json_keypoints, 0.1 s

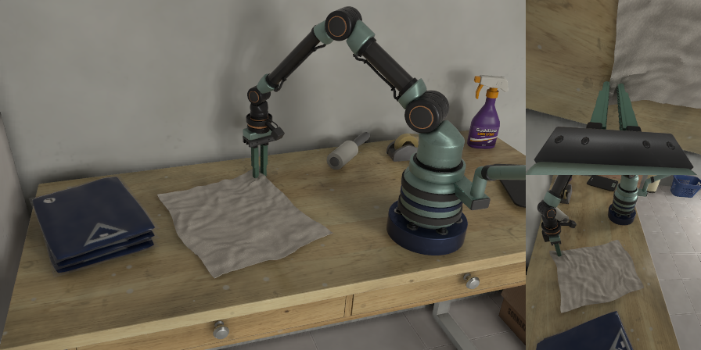R 319 -344 13, 0 0 -100, 95 31 0, 14. Camera 587 870 718, -19 -85 -50, -97 23 -1
{"arm": {"points": [319.1, -343.9, 133.2, 303.5, -349.4, 13.2, 335.4, -339.1, 13.2]}}

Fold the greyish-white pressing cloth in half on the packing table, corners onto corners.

{"arm": {"points": [318.6, -343.9, 130.2, 303.7, -348.9, 10.2, 333.1, -339.3, 10.2]}}
